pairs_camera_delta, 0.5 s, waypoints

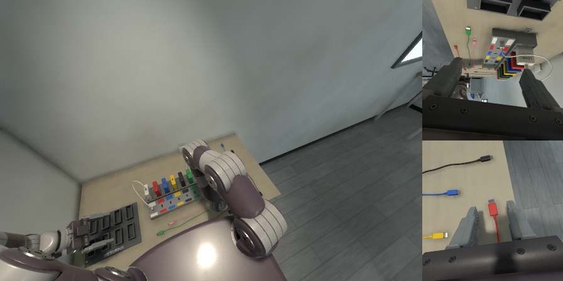R 160 336 853, 64 25 73, 40 69 -60, 46. L -426 360 640, 55 18 82, -46 -75 48, 94. Base. Camera 911, 0 -66 -75

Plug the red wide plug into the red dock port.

R: position x=+13 y=+12 z=+26 rotation rx=-0.6 ry=-1.5 rz=-2.0 grip=-27 | L: position x=+0 y=+0 z=+0
